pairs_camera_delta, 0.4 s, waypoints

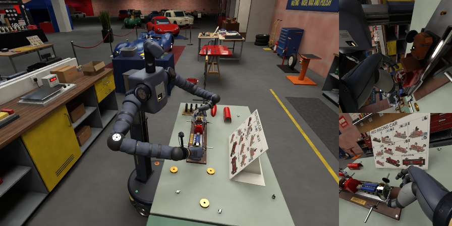R 170 223 1160, 17 10 98, 98 5 -17, 46, tips 15 5 124, 15 88 125, 6 43 74, -10 40 66, -21 39 59. L 224 61 1417, -16 91 -38, 98 10 -18, 39, tips 15 -19 124, 24 -73 126, 6 -73 125, -9 -41 66, -22 -39 59. Base. Camera 892, -3 -87 -49

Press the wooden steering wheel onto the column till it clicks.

R: position x=+0 y=+0 z=+0 rotation rx=+0.0 ry=+0.1 rz=+0.0 grip=-1 thumb thumb_x=+0 thumb_y=+0 thumb_z=+0 index index_x=+0 index_y=+1 index_z=+0 middle middle_x=+0 middle_y=+0 middle_z=+0 ring ring_x=+0 ring_y=+0 ring_z=+0 little little_x=+0 little_y=+0 little_z=+0 | L: position x=+0 y=+0 z=+0 grip=-13 thumb thumb_x=+0 thumb_y=-6 thumb_z=+0 index index_x=+0 index_y=+10 index_z=+0 middle middle_x=+0 middle_y=+8 middle_z=+0 ring ring_x=+0 ring_y=+0 ring_z=+0 little little_x=+0 little_y=+0 little_z=+0 | base forward=+0 left=+0 turn_left=-0.1
